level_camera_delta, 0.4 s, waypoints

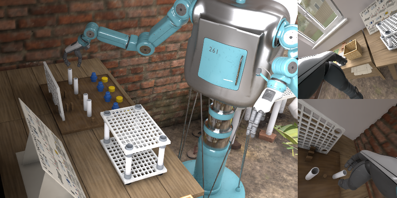R -334 893 1732, 3 100 5, -99 3 16, 40, tips 15 19 124, 21 74 125, 4 74 126. L 430 727 1037, 0 100 0, 58 0 81, 96, tips 15 12 123, 21 -106 124, 4 -106 125. Base. Camera 1037, 4 53 85, 100 -7 0

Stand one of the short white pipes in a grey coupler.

R475523524495511503501t500500500m500500500 L500500500 B500500500
